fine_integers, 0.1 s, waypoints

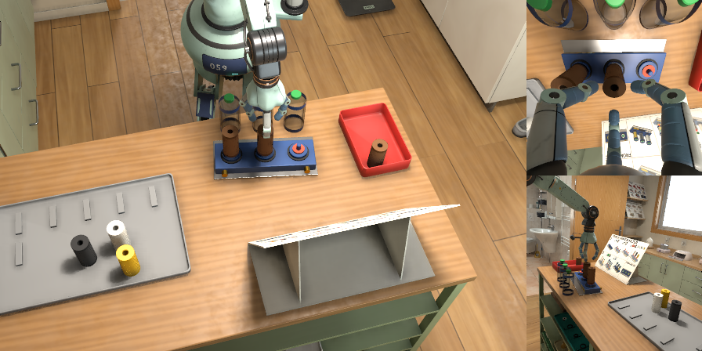R 477 174 169, 1 0 -100, 36 93 1, 54, tips 0 -34 146, 31 18 146, -30 17 146. Base. Camera 1392 249 1276, -56 -5 -83, -10 99 1
47655,17438,16947,5684,30834,96,5386,0,-3444,14612,3076,1762,14605,-3039,1716,14633,0,0,0

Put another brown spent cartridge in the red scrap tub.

47520,17390,14943,5668,30833,74,5451,0,-3466,14574,3080,1773,14599,-3101,1783,14631,5,39,5
